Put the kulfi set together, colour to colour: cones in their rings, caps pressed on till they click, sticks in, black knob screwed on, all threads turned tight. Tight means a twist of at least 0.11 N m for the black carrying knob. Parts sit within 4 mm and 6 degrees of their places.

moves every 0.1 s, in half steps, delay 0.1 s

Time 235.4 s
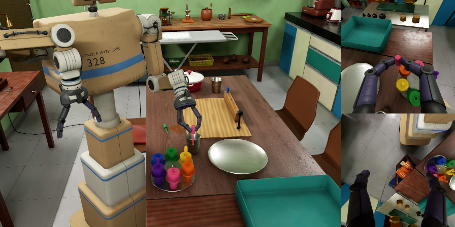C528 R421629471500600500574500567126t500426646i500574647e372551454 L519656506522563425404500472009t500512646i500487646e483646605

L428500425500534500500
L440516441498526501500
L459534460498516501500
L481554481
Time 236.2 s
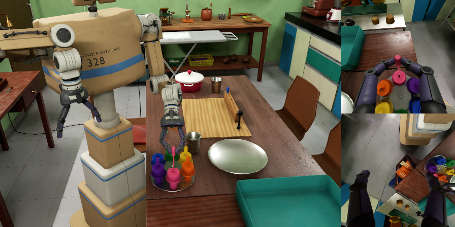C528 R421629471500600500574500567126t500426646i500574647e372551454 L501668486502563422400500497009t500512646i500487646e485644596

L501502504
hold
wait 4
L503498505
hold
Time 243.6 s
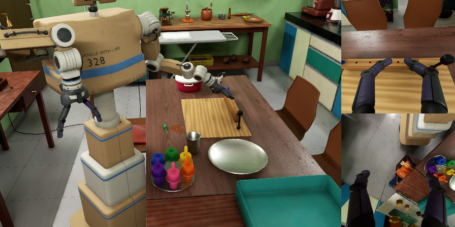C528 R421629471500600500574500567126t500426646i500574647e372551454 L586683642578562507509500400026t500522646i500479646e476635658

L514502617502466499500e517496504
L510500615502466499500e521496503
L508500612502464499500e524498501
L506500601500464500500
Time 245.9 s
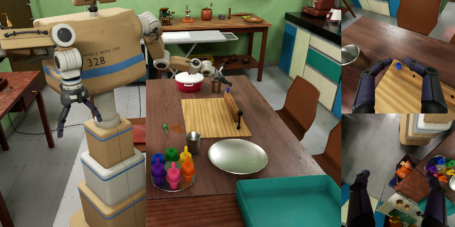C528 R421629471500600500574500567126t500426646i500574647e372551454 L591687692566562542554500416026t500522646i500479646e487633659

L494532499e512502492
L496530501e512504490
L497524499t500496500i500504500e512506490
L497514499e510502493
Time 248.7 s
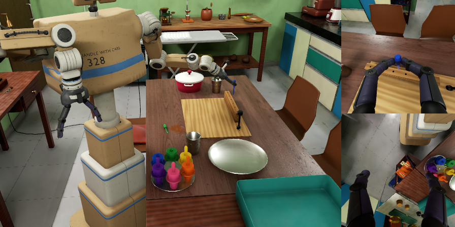C528 R421629471500600500574500567126t500426646i500574647e372551454 L593671657576562520524501403009t500513645i500487646e482633660

L484478379497534499500e503506491
L478478378498534501500e507506488
L472478380500534500500e510508489
L468480378500536500500e511508488
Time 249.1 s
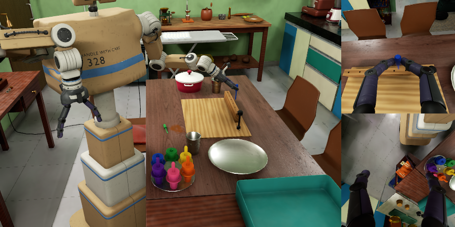C528 R421629471500600500574500567126t500426646i500574647e372551454 L590667631578562501501501400009t500513645i500487646e482634658

L463482381500536500500e510508486
L458484384498536501500e511506483
L452488386498534501500e511508483
L447490386497534499500e511510481
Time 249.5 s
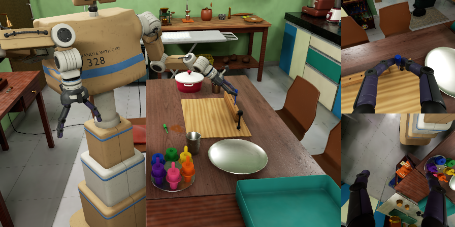C528 R421629471500600500574500567126t500426646i500574647e372551454 L583664606576562482476501403009t500513645i500487646e484636655

L444492388497536499500
L440492393498536501500
L435492397500536500500
L431492397500536500500
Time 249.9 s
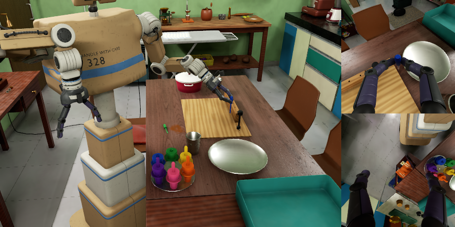C528 R421629471500600500574500567126t500426646i500574647e372551454 L572662582569562464453501412009t500513645i500487646e486638651

L425492399498536501500
L422494403498536501500e514508474
L417494406498536501500
L414492413500536500500
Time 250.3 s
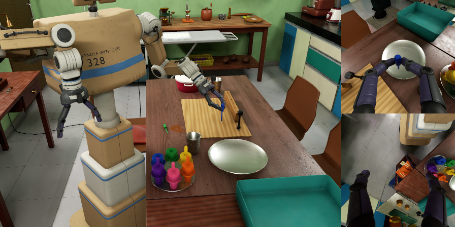C528 R421629471500600500574500567126t500426646i500574647e372551454 L556661561558562448433501426009t500513645i500487646e487641645

L409494416500538500500
L405494416498538501500
L403494420498538501500
L399494425498540501500
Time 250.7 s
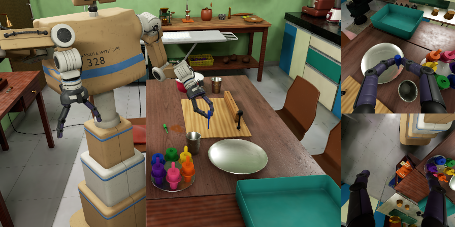C528 R421629471500600500574500567126t500426646i500574647e372551454 L538660542543562435416501445009t500513645i500487646e488643638

L395498430500540500500
L395504437501538502500
L392512441501540502500
L391518447499542503500
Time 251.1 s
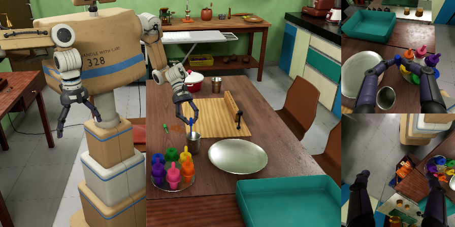C528 R421629471500600500574500567126t500426646i500574647e372551454 L517660527524563426405501469009t500513645i500487646e488645630

L401524457498540501500
L411526465498540501500
L422526472498536501500
L434524476499526503500
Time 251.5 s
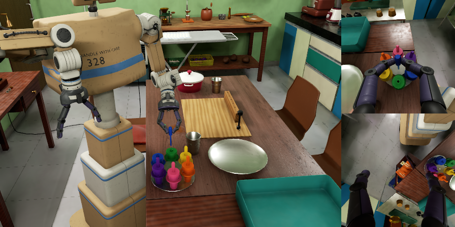C528 R420629471500600500574500567126t500426646i500574647e372551454 L496665517502563422400501498009t500513645i500487646e486647624

L448524482500516500500
L462522489500506500500
L479512497
L493504500
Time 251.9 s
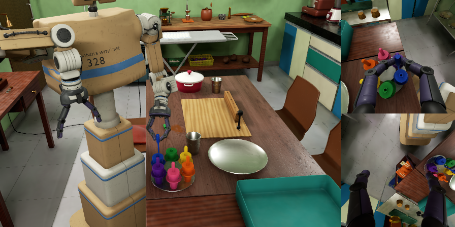C528 R421629471500600500574500567126t500426646i500574647e372551454 L484670512492563423401500511009t500513645i500487646e482647621

hold
hold
hold
hold
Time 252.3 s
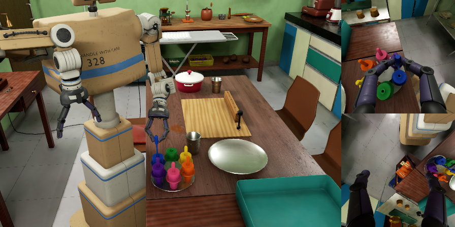C528 R421629471500600500574500567126t500426646i500574647e372551454 L483671512492563423401500511009t500513645i500487646e481647621

hold
hold
hold
L501498504
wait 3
L501500516498500501500
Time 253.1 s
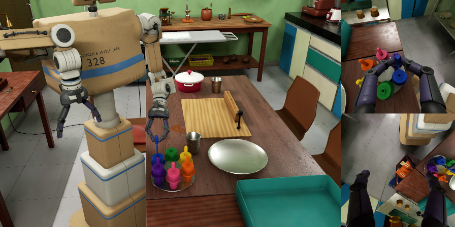C528 R421629471500600500574500567126t500426646i500574647e372551454 L483671512492563423401500510009t500513645i500487646e481647621

L501502531
L502508532497500502500
L503514522
L500518512
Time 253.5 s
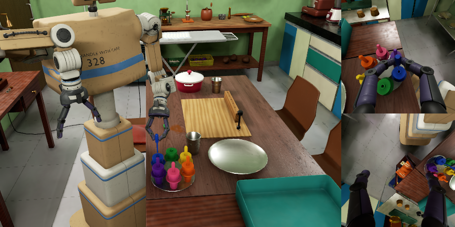C528 R420629471500600500574500567126t500426646i500574647e372551454 L484672517491562422401499510009t500513645i500487646e481647626

L501522504
L499532503
L499540503
L499550503
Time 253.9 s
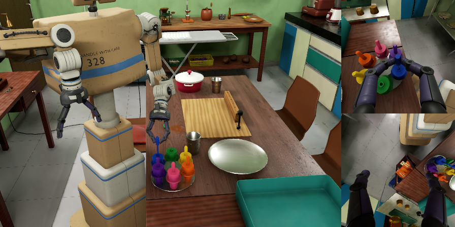C528 R421629471500600500574500567126t500426646i500574647e372551454 L484677518491561422401499511009t500513645i500487646e480647629

L499554503
L499544503
L498528501
L498510501
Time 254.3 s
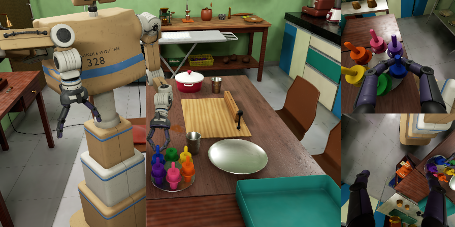C528 R421629471500600500574500567126t500426646i500574647e372551454 L484688518491561422401499511009t500513645i500487646e477647629

hold
L499498503
hold
Lt500492497i500511496
Lt500497499i500504499
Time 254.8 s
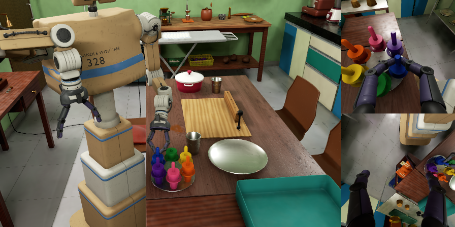C528 R421629471500600500574500567126t500426646i500574647e372551454 L484690518491561422401499511009t500513645i500487646e477647629

Lt500501500i500499500
Lt500503500i500497500
Lt500504500i500497500
hold
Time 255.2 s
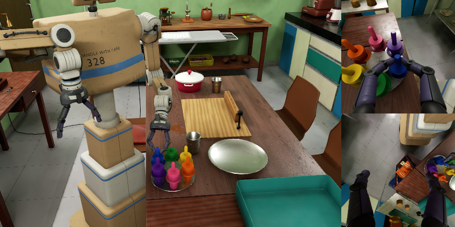C528 R421629471500600500574500567126t500426646i500574647e372551454 L484690518491561422401499510013t500515646i500485646e477647629

Lt500502500i500498500
Lt500502500i500498500
hold
hold
Li500499500
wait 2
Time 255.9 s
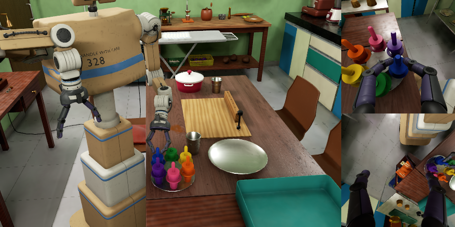C528 R421629471500600500574500567126t500426646i500574647e372551454 L484690518491561422401499510020t500519646i500482646e477647629

R499494503 L499494503
R499482503e500486500 L499482503e499486498
R499466503e502468499 L499468503e491468497
R499452503e503454501 L499452503e487456494
R499444503e501450502 L499444503e487456494
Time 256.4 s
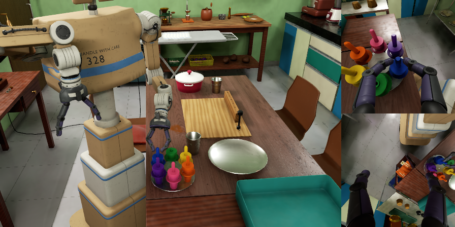C528 R421626471500600500574500567126t500426646i500574647e372547454 L484686518491561421401499510021t500519646i500481646e476644629

R499444503e501452502 L501444502e490458495
R499448503e501456502 L498450501e492458495
R501454504e502458499 L499454503e492458495
R501458504e502460499 L499458503e492458495
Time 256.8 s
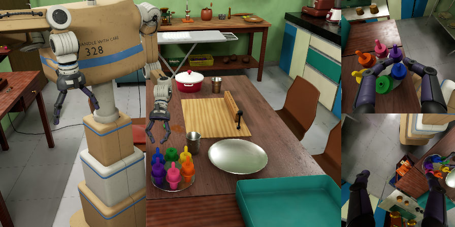C528 R420615471500600500574500567126t500426646i500574647e372537454 L484675518491561421401499510021t500519646i500481646e474635628

R499456503e502458499 L499456503e492458495
R499456503e502458499 L499456503e492458495
R499462503e503462498 L501462502e491458494
R501476504e503472498 L500476500e491466494
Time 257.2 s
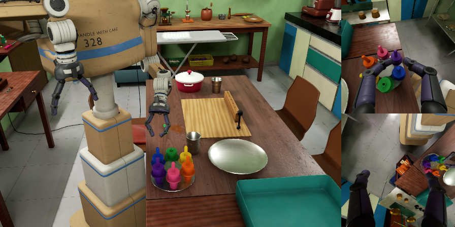C528 R420607471500600500574500567126t500426646i500574647e372529454 L484667518491561422401499510021t500519646i500481646e472626628

L498492501e494484494
hold
hold
hold
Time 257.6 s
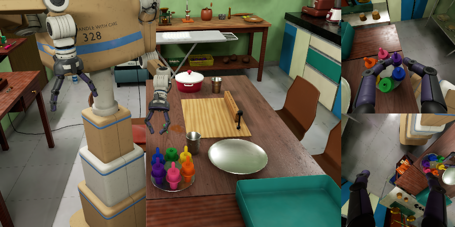C528 R421604471500600500574500567126t500426646i500574647e372525454 L484664518491561422401499510021t500519646i500481646e470621627

hold
L502500513498506494500t500503500i500497500
L502506525500514488500
L502510537500522481500i500498500
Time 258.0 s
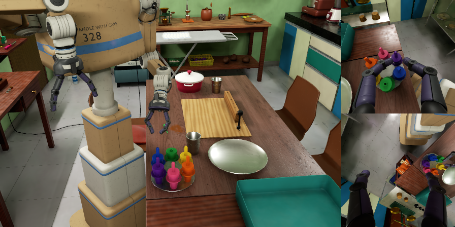C528 R421604471500600500574500567126t500426646i500574647e372525454 L484665519491561422401502513023t500520646i500480647e471621628

L504514543501526476500
L504516547501528476500
L503518548503530475500
L503516548501530476500
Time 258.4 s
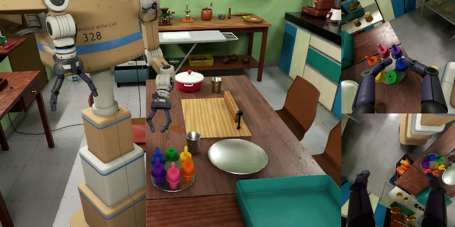C528 R421604471500600500574500567126t500426646i500574647e372525454 L485668528487564424407517531026t500522646i500479647e476620634

L504516550500528474500
L504518550500528474500
L503518548503528475500
L503518548503530475500
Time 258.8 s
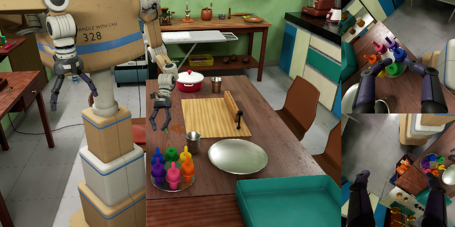C528 R421604471500600500574500567126t500426646i500574647e372525454 L485672537484567428420533549026t500522646i500479647e482618641

L503516548501530476500
L503516548501528476500
L503516548501528476500
L502516547503528475500
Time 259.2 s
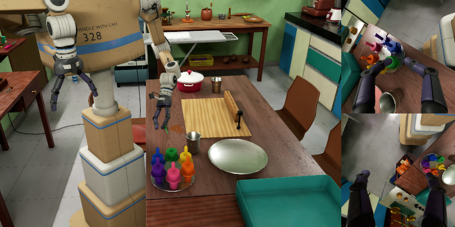C528 R421604471500600500574500567126t500426646i500574647e372525454 L486676547481571432439546564026t500522646i500479647e487614648

L502516544501528473500
L502516544500528474500
L501516545501530476500
L502514544501528476500
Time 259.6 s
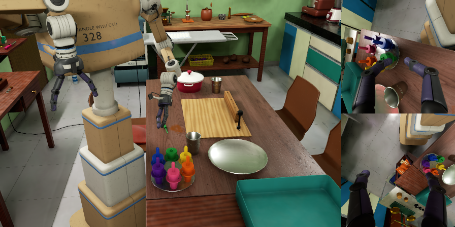C528 R421604471500600500574500567126t500426646i500574647e372525454 L487680556482575436462554575026t500522646i500479647e490611653

L501514542503530475500
L501514542503528475500
L502514539501528476500
L501514542500528474500
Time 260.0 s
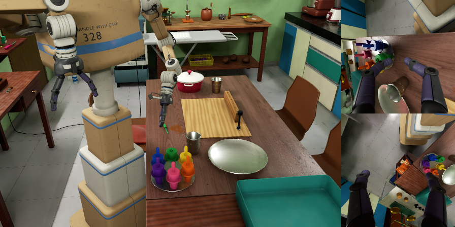C528 R421604471500600500574500567126t500426646i500574647e372525454 L487684565483579441488558581026t500522646i500479647e493607657

L501514542501530473500
L500514543501528473500
L501514542501528476500
L501516542501528476500
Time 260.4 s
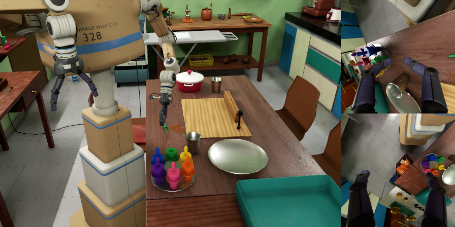C528 R421604471500600500574500567126t500426646i500574647e372525454 L488687573486582445516557581026t500522646i500479647e494604662

L501516542501528476500
L501516545501528473500
L501516545501528473500
L501516545501528473500
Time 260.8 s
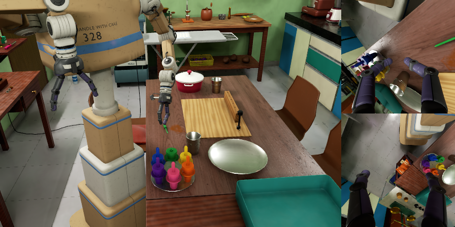C528 R421604471500600500574500567126t500426646i500574647e372525454 L488691582490585448542551575026t500522646i500479647e494600665

L502516547501528473500
L500516548501528476500
L500516548501528476500
L502518547503528475500
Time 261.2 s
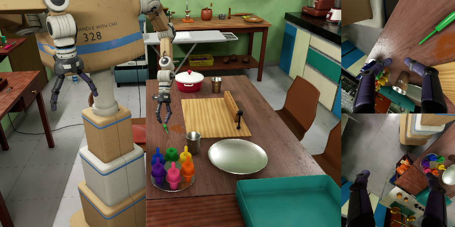C528 R421604471500600500574500567126t500426646i500574647e372525454 L489695592495586450565541564026t500522646i500479647e494597669

L501518549501530473500
L501518549501528473500
L498518549500528474500
L500518548501528476500
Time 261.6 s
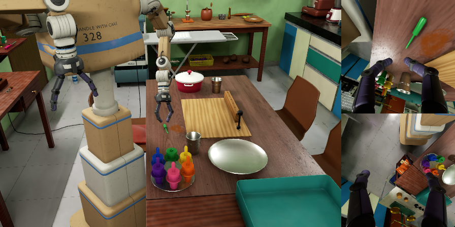C528 R421604471500600500574500567126t500426646i500574647e372525454 L490699602501587452583526549026t500522646i500479647e493594671

L501516545503528475500
L502516547501528473500
L500516543501528476500
L499514539500524478500
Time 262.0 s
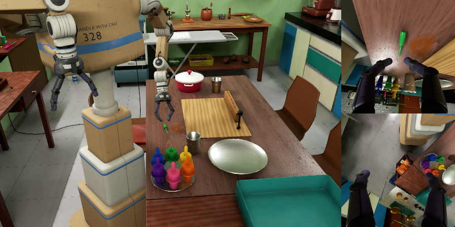C528 R421604471500600500574500567126t500426646i500574647e372525454 L490703611507587451595509531026t500522646i500479647e491593673

L500510529501516483500
L499504517501510490500
hold
hold
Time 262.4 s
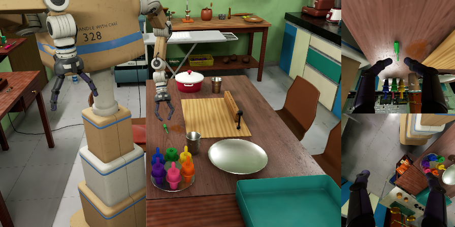C528 R421604471500600500574500567126t500426646i500574647e372525454 L490705616510586451598500520026t500522646i500479647e489593673

hold
L498498501
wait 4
L497498499
hold
hold
hold
L498514497
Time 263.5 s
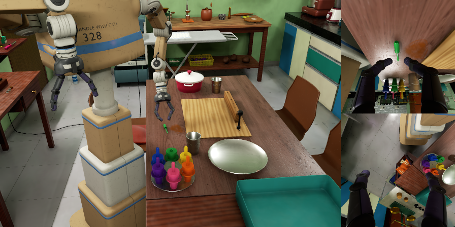C528 R421604471500600500574500567126t500426646i500574647e372525454 L490705616510586451598500520026t500522646i500479647e489593673

L496532493500498500500
L494540494
L495538496
L497532499
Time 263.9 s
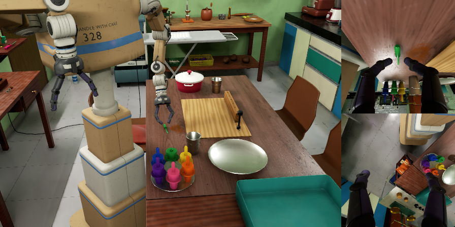C528 R421604471500600500574500567126t500426646i500574647e372525454 L490710615511586451598500521026t500522646i500479647e487598670

L497528499
L498516501
hold
R498498501 Lt500497501i500504501
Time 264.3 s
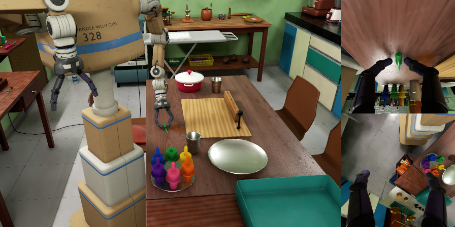C528 R421604471500600500574500567126t500426646i500574647e372525454 L490715614511586450598500521026t500521645i500479646e485602667

hold
hold
Lt500495500i500505500
Lt500494500i500506500
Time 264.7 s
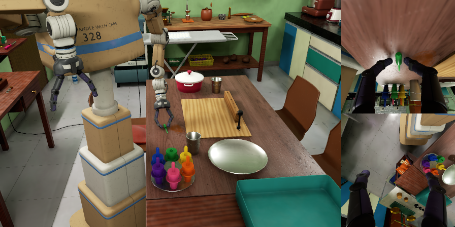C528 R421604471500600500574500567126t500426646i500574647e372525454 L490715615511586451598500521025t500521646i500480647e485601667

hold
Lt500494500i500506500
Lt500493499i500506499
Li500506499
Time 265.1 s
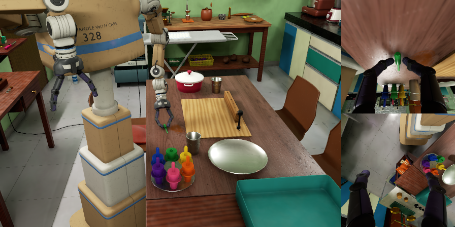C528 R421604471500600500574500567126t500426646i500574647e372525454 L490715615511586451598499521017t500518647i500484647e485601667

Lt500493499i500506499
Li500505500
Lt500498499i500502499
Lt500494497i500508496
Lt500489496i500513494
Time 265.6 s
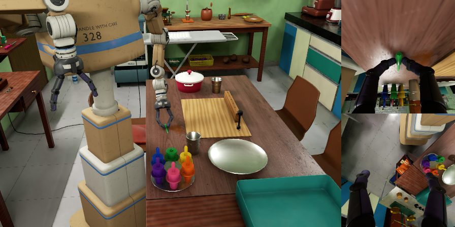C528 R421604471500600500574500567126t500426646i500574647e372525454 L490715615512586451598499521011t500516646i500489647e485601667

Lt500487496i500514494
Lt500488496
Li500512495
hold
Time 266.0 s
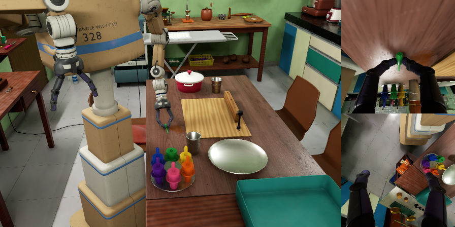C528 R421604471500600500574500567126t500426646i500574647e372525454 L491715615512586451598498521008t500516646i500491645e485602667

hold
hold
L492486498
L493464493
L503444475499498503500t500491496i500511495
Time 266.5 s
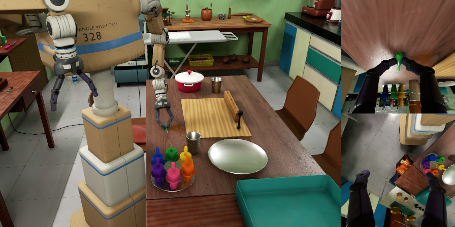C528 R421604471500600500574500567126t500426646i500574647e372525454 L490715615511586451598499521008t500515646i500490646e485601667

L503438460498494508500t500494498i500506498
L503450460498482518500t500495498i500505498
L503468467494472528500
L503478472493468533500
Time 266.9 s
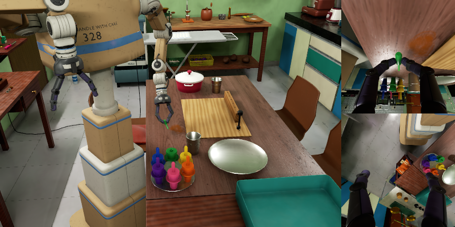C528 R421604471500600500574500567126t500426646i500574647e372525454 L490704608508587451596506527009t500514646i500489646e490595671

L504480469493466533500i500507497
L504478466494466535500
L504478462494466535500
L503476457494466535500
